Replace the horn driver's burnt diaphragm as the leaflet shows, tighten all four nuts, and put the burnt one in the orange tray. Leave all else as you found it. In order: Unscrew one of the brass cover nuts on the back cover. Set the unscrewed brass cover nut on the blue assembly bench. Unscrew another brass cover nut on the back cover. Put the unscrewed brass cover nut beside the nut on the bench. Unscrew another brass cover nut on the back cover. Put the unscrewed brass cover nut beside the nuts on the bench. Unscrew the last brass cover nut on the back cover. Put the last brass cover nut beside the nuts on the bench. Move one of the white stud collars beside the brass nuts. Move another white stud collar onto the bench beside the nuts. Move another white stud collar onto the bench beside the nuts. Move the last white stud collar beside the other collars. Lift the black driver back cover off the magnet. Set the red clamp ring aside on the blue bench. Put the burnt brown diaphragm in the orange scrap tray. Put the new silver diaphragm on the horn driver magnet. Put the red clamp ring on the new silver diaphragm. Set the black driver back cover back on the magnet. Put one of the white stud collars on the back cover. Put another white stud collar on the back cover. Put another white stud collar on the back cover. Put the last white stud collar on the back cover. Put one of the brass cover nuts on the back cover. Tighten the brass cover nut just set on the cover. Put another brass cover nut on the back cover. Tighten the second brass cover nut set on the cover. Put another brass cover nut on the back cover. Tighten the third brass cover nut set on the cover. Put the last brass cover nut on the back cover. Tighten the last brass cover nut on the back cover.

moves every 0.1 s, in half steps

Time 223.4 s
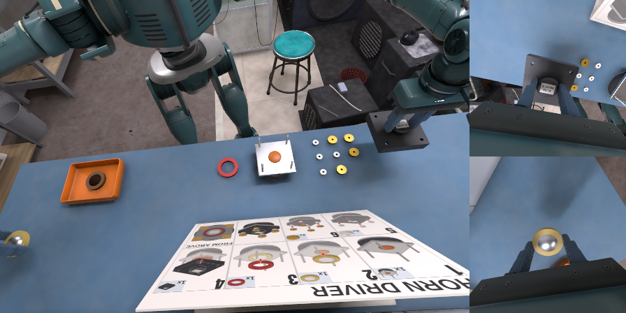C563 R358624265500600498414501550056e333571337 L580616320500600500400500494041e571574394

R613474537502488499500
R617488539502486499500e516490479 Le502500499
R617496539502486499500e523490474
R617498539500488500500e531490465
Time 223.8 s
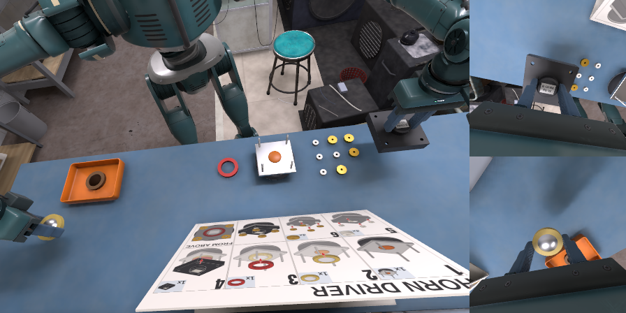C563 R383620273500600498409501541056e337569333 L580616320500600500400500494041e571575394

R617502539500488500500e537492460
R618502541502488499500e544486456
R617502539502488499500
R617498539500488500500
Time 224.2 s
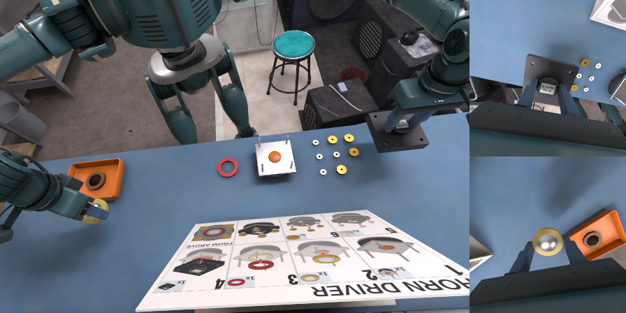C563 R409620282500600499406500533056e346567324 L580616320500600500400500494041e571575394

R618500541499488498500
R617500539500488497500
R617500539502488499500e584484455
R615500538500488500500 Le501492502
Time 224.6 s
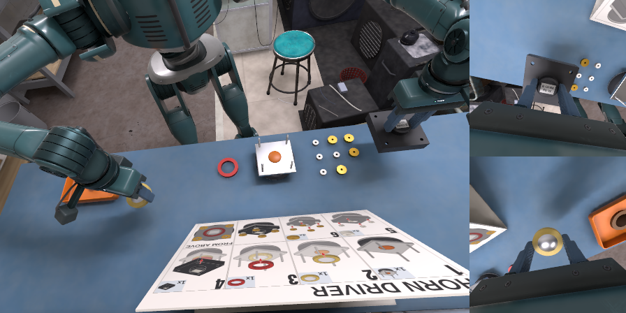C563 R431620289500600499403501526056e362565313 L580616320500600500400500494041e571575394

R615500538499486498500
R615500541500486500500
R615500541500488500500
R618500541499488498500
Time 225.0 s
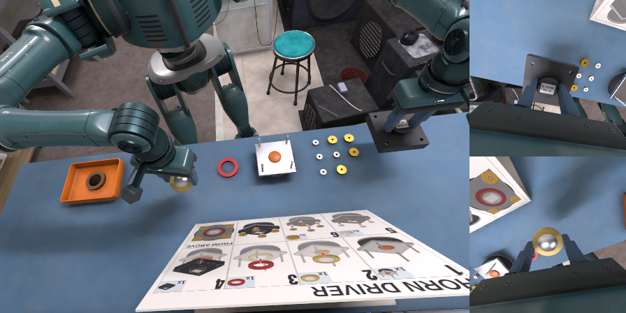C563 R460620299499600499401500515056e385563306 L580616320500600500400500494041e571574394

R617500539500488497500
R615500538500488497500
R615500538499488498500
R617500539500488500500e617496524
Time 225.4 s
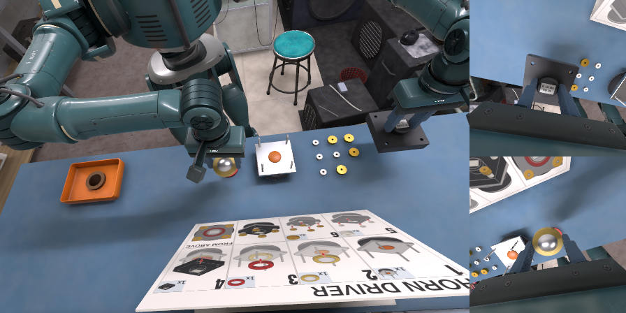C563 R482620306500600499400500507056e410563306 L580616320500600500400500494041e571574394

R611502539500488500500
R605504534499488498500
R588506529499490498500
R569512521499492498500
